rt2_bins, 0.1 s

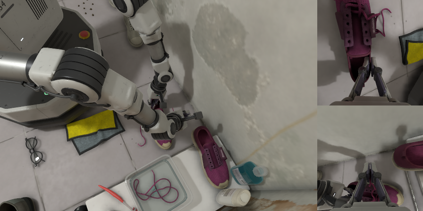R 704 -25 180, 32 65 -69, 63 -69 -36, 3. L 538 6 63, -11 -35 -93, -85 -45 27, 3. Camera 648 -360 947, -8 40 -91, 95 32 5

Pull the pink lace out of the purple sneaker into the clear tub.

0 131 135 121 130 126 127 255 128 128 128 128 128 128 254
